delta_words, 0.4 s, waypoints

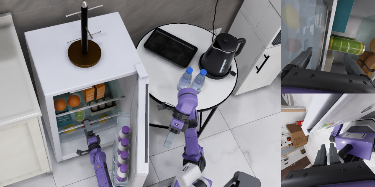R 289 1458 622, -28 71 -64, 26 70 66, 14. L -68 2030 950, -38 3 93, -1 -100 3, 94. Camera 2305, 10 86 50, 99 -12 0

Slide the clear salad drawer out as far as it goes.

R right 0 L down 5 away 2
